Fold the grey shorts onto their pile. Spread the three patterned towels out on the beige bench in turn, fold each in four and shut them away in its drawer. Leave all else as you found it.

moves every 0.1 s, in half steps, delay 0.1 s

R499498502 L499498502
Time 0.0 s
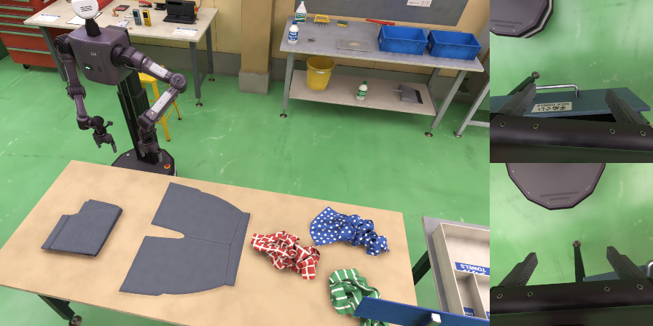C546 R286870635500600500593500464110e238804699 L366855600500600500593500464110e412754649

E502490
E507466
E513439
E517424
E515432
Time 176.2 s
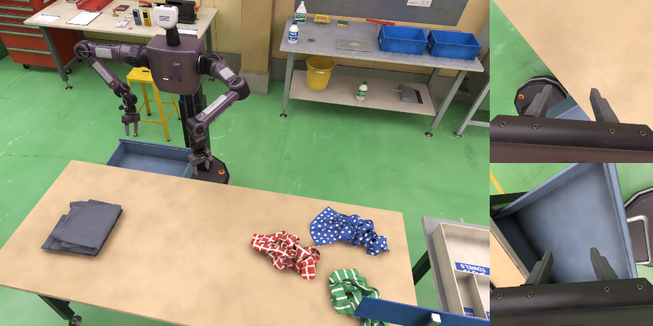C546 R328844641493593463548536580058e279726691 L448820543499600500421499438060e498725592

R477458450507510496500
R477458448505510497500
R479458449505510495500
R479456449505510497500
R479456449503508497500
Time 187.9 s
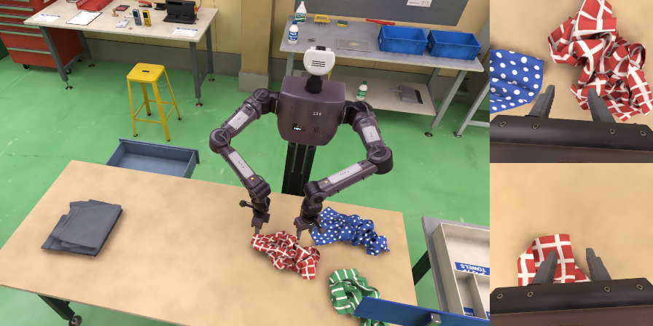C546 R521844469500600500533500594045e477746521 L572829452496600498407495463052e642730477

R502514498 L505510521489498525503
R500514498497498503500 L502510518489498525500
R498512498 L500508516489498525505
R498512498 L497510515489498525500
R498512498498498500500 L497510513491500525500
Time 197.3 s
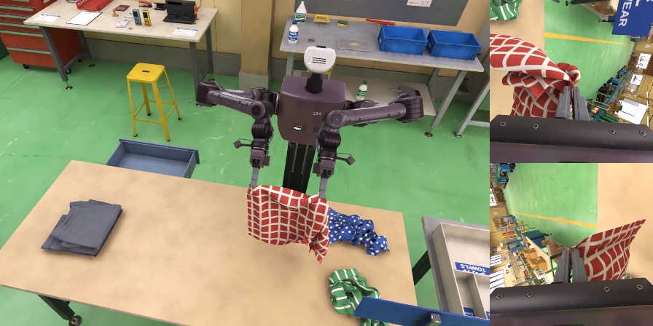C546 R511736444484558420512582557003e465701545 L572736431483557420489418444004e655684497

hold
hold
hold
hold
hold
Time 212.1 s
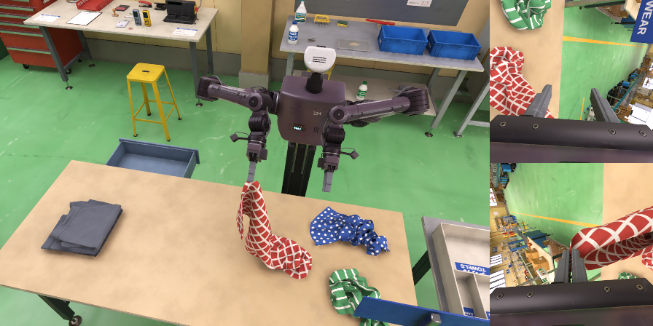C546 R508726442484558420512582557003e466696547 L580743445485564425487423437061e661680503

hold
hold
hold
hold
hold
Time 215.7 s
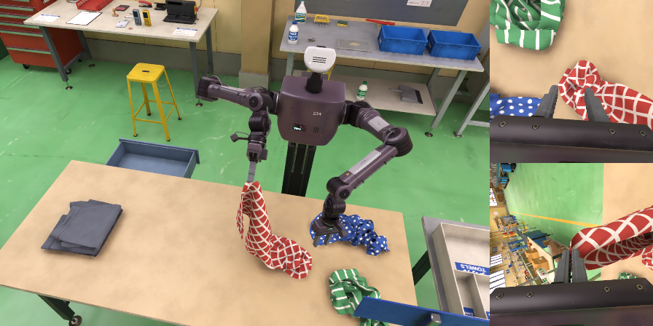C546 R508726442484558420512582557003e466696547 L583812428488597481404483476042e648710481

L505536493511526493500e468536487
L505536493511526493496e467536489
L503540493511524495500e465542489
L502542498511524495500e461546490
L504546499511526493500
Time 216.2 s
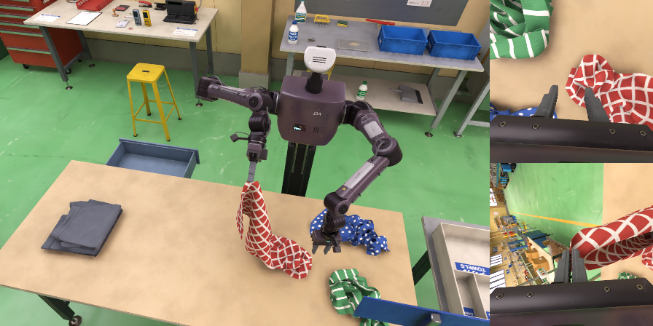C546 R508726442484558420512582557003e466696547 L584823425490599495401490498042e641720477

L502550502509524494500
L500556502505518497500e458554497
L498562502500514500500e473560498
L499570504498512500500e474560504
L499568504498510500500e471558507
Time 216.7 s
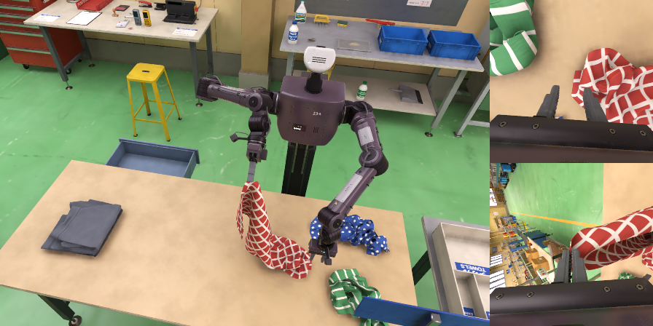C546 R508726442484558420512582557003e466696547 L583841425493600502402493518038e630736477

L501544504e477542505
L500512502498502500500
hold
hold
L503498503
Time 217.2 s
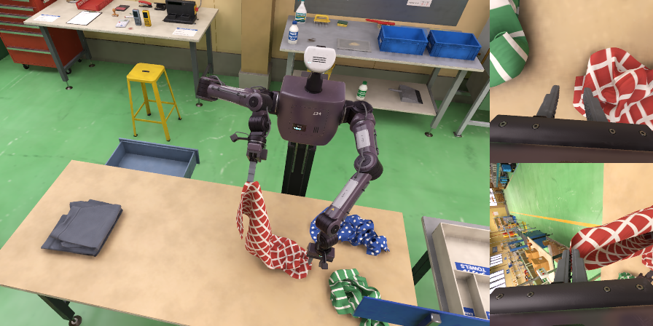C546 R508726442484558420512582557003e466696547 L583847425493600502402493520038e628740477

hold
hold
L502498502
hold
L503498503
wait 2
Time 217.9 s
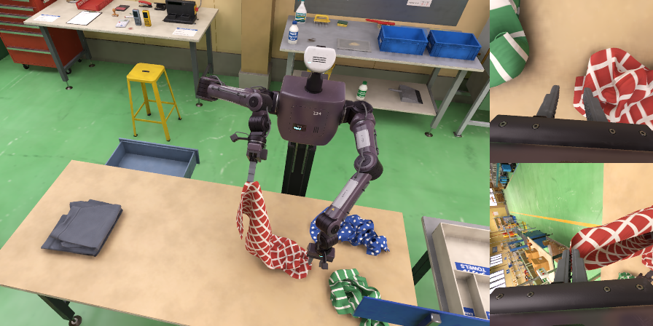C546 R508726442484558420512582557003e466696547 L583847425493600502402493520038e628740477

L505512503
L508526500
L508532500
L506528501
L497518505
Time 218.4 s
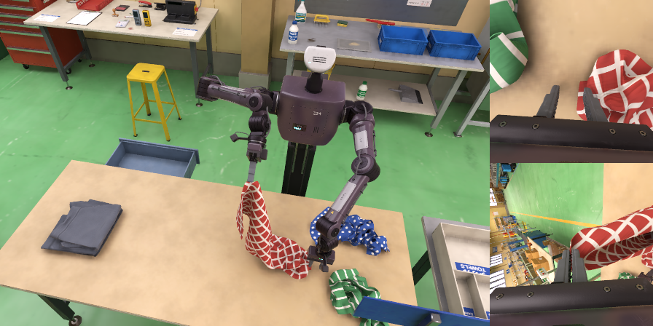C546 R508726442484558420512582557003e466696547 L584853424493600502402493520038e626744478

L489504507
L483498508
L483500508
L489504507
L497506505
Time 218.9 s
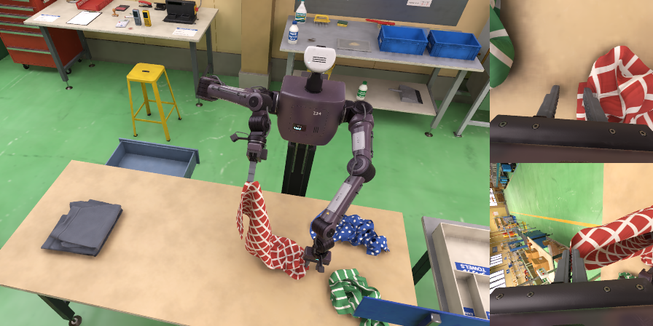C546 R508726442484558420512582557003e466696547 L580855425493600501402493520038e622746479

L501506504500500500500
hold
hold
hold
hold
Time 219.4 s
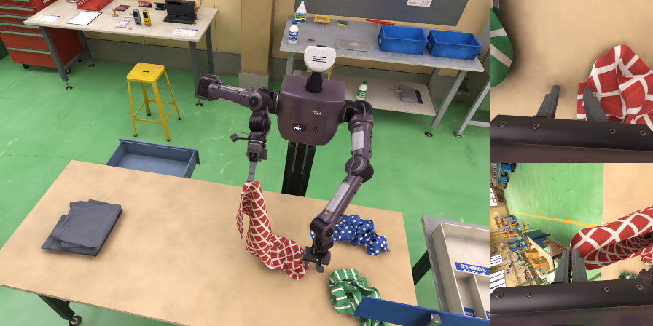C546 R508726442484558420512582557003e466696547 L580855425494600501402494520038e621747479

hold
hold
L501506504500500502489
L499506504
hold
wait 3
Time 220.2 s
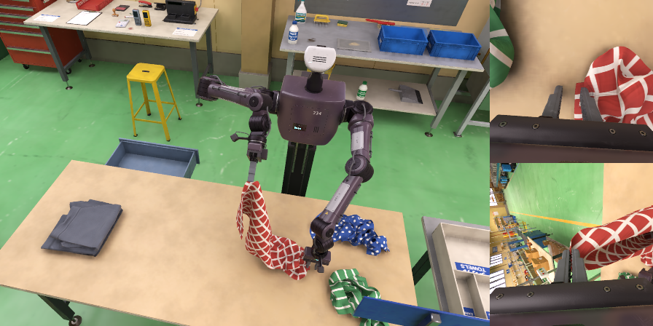C546 R508726442484558420511582557003e466696547 L581855425494600501402494519028e621747479

L497504507500502502491
hold
L503504505500500500500
L503504505500500500491
hold
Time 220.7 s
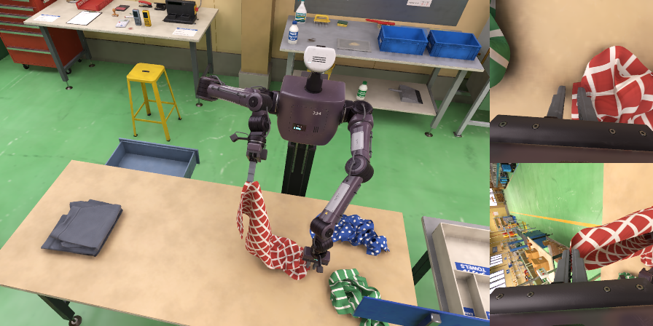C546 R508726442484558420512582557003e466696547 L579855425493600502402493520012e621747479

L505506505500500498491
hold
L505506505
hold
hold
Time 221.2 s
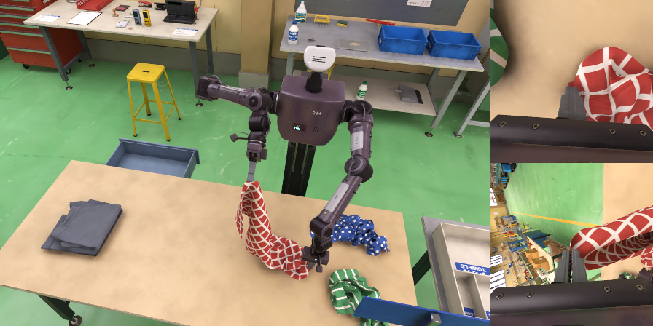C546 R508726442484558420512582557003e466696547 L579855425493600501402493520000e621747479

L505506505500500500500
hold
hold
hold
R508480500498500500500 L511492504500500500515
R512460499496500501500e515478501 L515478503500500500530
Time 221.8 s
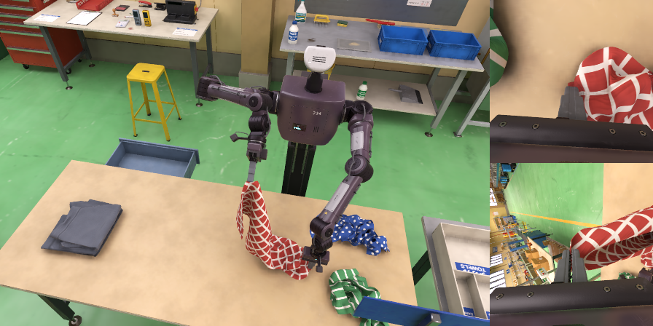C546 R508725442484558420512582557003e467696547 L579855425493600502402493520000e622746479

R516450500494500501500e520466508 L515466503
R517450502494500501500e520466508 L516464507500498500532
R513452503494500501500e519474502 L514464509498486498500
R510454500494500501500e516482496 L512464510496474499522
R511454495492500502500e515486493 L515464513494470501500
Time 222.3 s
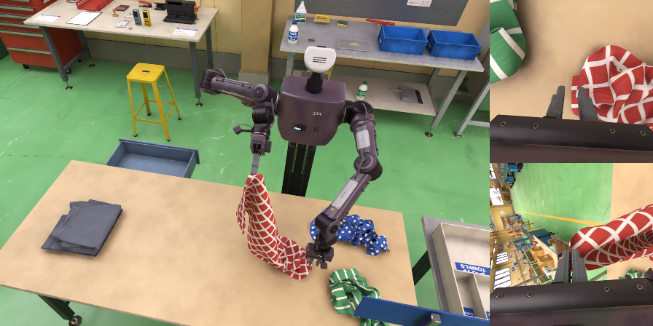C546 R511713441483554417511584552003e471688549 L583846426493600500401493513034e632739477

R513454495492500502500e515486493 L516462517494470501500
R514454497492500502500e515486495 L517464523494470501500
R514454497492500502500 L518462525494470501505
R512454497492500502500 L519462529494470501500
R512454497494500501500 L519464529494470501500
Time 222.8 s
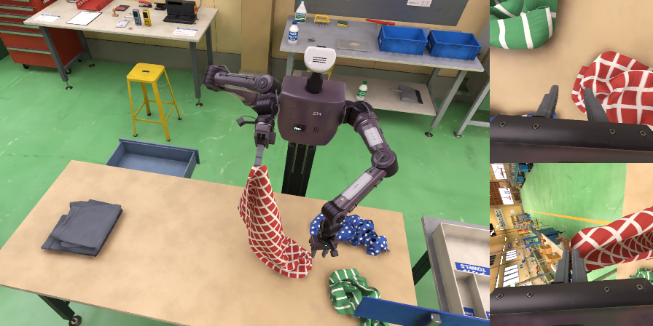C546 R514702439483548414509588547003e474684549 L586837431493599493401492487040e644734477

R512454497494500501500 L519466529494470501500
R511454495492500502500 L517466529494470501505
R511452495492500502500 L515470529494470499500
R510452498492500502500 L512472528494472501500
R508452498492500502500 L512472528495472505500
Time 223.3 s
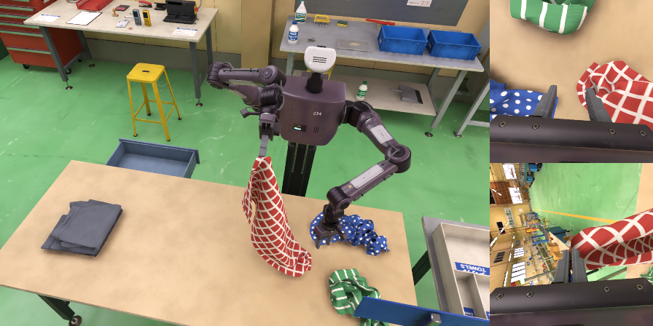C546 R517689438482542411508591542003e478681548 L591828438495599484409489460045e655731479

R508452498492500502500e518484500 L511472528494472508500
R510450498492500500500 L508474527494474508500
R512450497490500500500 L506474527494476508503
R509450496490500502500 L506476527494474508500
R507450496492500502500 L506478527494474508504
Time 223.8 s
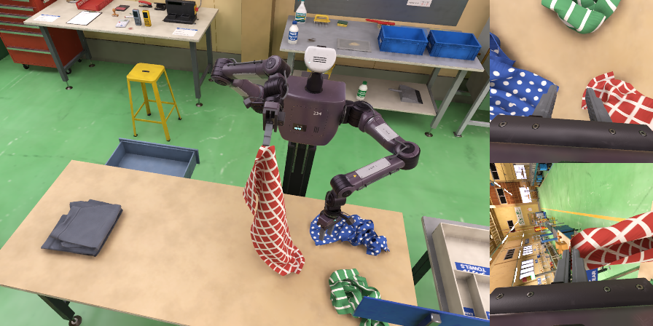C546 R519676436482535408507593535003e483677548 L593820445494597477423481439045e664729482

R508448498492500502500 L504478528492474510500
R508448498490500502500 L505478530492474510500
R508448498490500502500 L505478532494474508500
R506452499492500502500 L502482528494476508500
R502470500 L500490518497486505500
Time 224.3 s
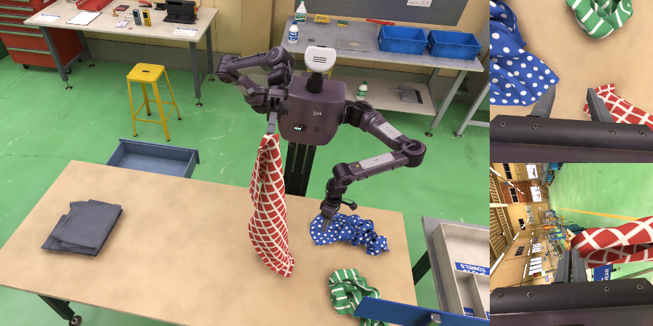C546 R522661434481527406505596527003e489673547 L595814453493594468445469422049e670729485

hold
hold
R498500502
L500498502
hold
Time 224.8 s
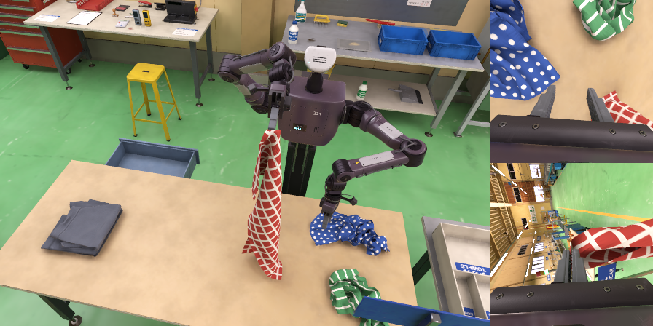C546 R522658434481526405505596526003e490672547 L595813455493594467449468420049e670729485

hold
R499498504e503498503 L498498502
hold
R499498504
hold
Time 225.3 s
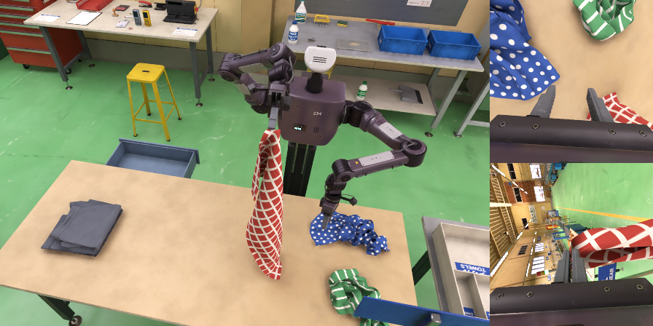C546 R522658434481526405505596526003e490672548 L595813455493594467449468420049e670729485

hold
hold
hold
hold
hold
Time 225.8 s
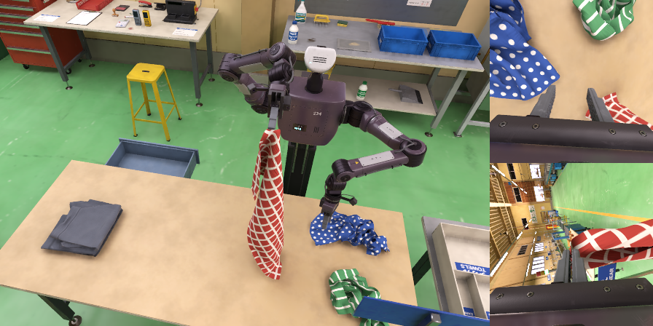C546 R522658434481526405505596526003e490672548 L595813455493594467449468420049e670729485

hold
hold
hold
hold
hold
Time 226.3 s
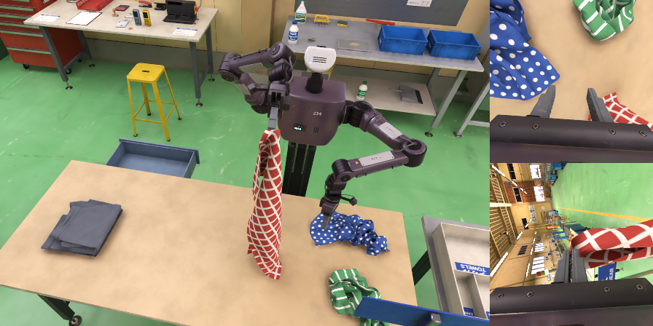C546 R522658434481526405505596526003e490672548 L595813455493594467449468420049e670729485

hold
hold
hold
hold
hold
